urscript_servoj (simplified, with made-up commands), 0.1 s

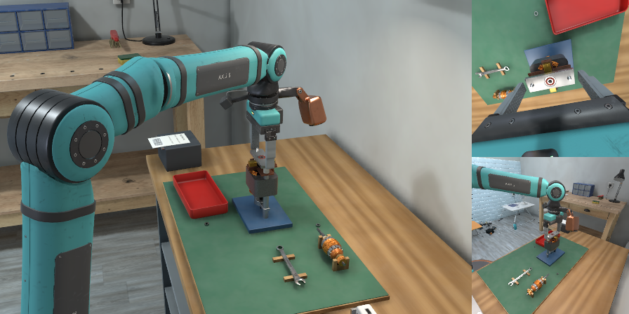R joints -41 6 90 0 83 40, 556 437 183, 0 0 -100, -3 100 0, 104. Camera 218 -686 728, 21 88 -43, 97 -24 -1
servoj([-0.7233, 0.1054, 1.5788, -0.0021, 1.4553, 0.6923])
rq_move(14)

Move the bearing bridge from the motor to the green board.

servoj([-0.7237, 0.1048, 1.5856, -0.0021, 1.4484, 0.6927])
